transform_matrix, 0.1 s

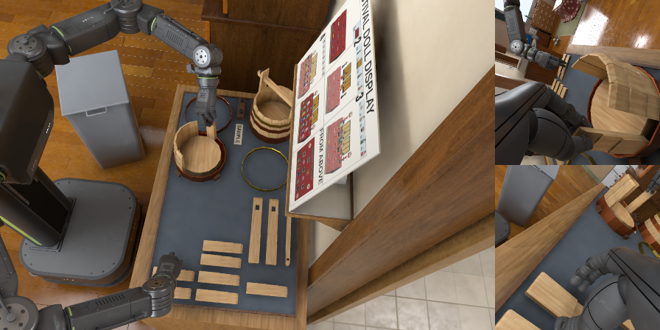R 495 -266 39, 0 0 -100, 0 100 0, 39, tips 13 14 104, 20 65 105, 5 65 105, -8 34 55, -18 33 50. L 558 189 148, 32 -13 -94, 29 96 -4, 2, tips 13 -30 105, 21 -44 106, 5 -46 104, -9 -36 47, -18 -35 43. Base. Camera 669 -495 1183, 2 46 -89, 99 8 6
right matrix: -1.000 0.002 0.002 0.495 0.002 1.000 -0.005 -0.266 -0.002 -0.005 -1.000 0.039; gripper: 0.039; thumb: 0.013 0.014 0.104; index: 0.020 0.065 0.105; middle: 0.005 0.065 0.105; ring: -0.008 0.034 0.055; little: -0.018 0.033 0.050
left matrix: -0.902 0.293 0.316 0.558 0.264 0.955 -0.133 0.189 -0.340 -0.036 -0.940 0.148; gripper: 0.002; thumb: 0.013 -0.030 0.105; index: 0.021 -0.044 0.106; middle: 0.005 -0.046 0.104; ring: -0.009 -0.036 0.047; little: -0.018 -0.035 0.043
base: 0.000 0.000 0.000

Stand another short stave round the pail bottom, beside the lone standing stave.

right matrix: -1.000 0.002 0.002 0.495 0.002 1.000 -0.005 -0.267 -0.002 -0.005 -1.000 0.037; thumb: 0.013 0.013 0.104; index: 0.019 0.065 0.105; middle: 0.006 0.065 0.105; ring: -0.008 0.034 0.056
left matrix: -0.902 0.293 0.316 0.558 0.264 0.955 -0.133 0.190 -0.340 -0.036 -0.940 0.145; gripper: 0.000; thumb: 0.016 -0.046 0.099; index: 0.019 -0.036 0.104; middle: 0.005 -0.039 0.101; ring: -0.009 -0.035 0.047; little: -0.018 -0.034 0.044
